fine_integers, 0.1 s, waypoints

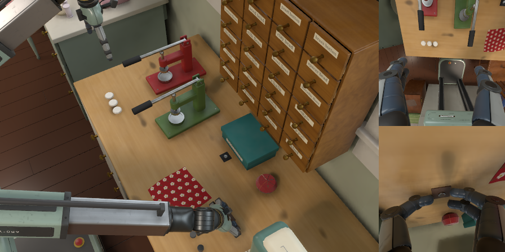R 734 -358 6, 50 17 -85, -9 98 15, 25, tips 0 -23 129, 12 22 131, -12 17 129. L 587 206 395, 0 0 -100, 0 -100 0, 126, tips 0 75 145, 12 -74 147, -12 -74 147. Camera 424 -775 1204, 25 54 -80, 88 -47 -5
73397,-35773,554,-594,26016,2297,2536,0,-2311,12891,1152,2159,13059,-1151,1712,12924,58676,20637,39511,-31409,-10,3,12610,0,7516,14544,1152,-7410,14652,-1151,-7410,14652

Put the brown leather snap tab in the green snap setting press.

73331,-34199,3453,-694,26069,2310,1060,0,-2067,12812,1152,1860,12961,-1151,1761,12962,58682,20613,39526,-31408,-3,1,12610,0,7515,14543,1152,-7410,14652,-1151,-7410,14652
